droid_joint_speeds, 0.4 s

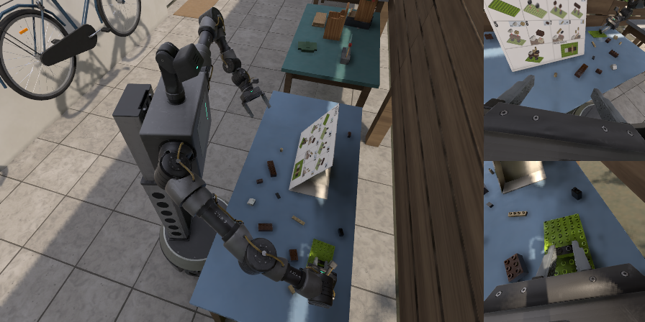R joints 64 40 -80 31 -60 47 -168, 626 -394 35, 27 73 -63, 94 -34 0, 30. L joints -8 105 -45 135 15 5 -119, 369 347 200, 55 -65 -53, -77 -64 0, 110. Torso joints 735. Base. Camera 317 -766 1170, -3 62 -79, 100 4 0

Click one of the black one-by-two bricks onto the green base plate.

[0.01, 0.00, -0.04, -0.01, 0.03, 0.04, 0.02, 0.80, 0.00, 0.00, 0.00, 0.00, 0.00, 0.00, 0.00, 0.00, 0.000, 0.000, 0.000, 0.000]
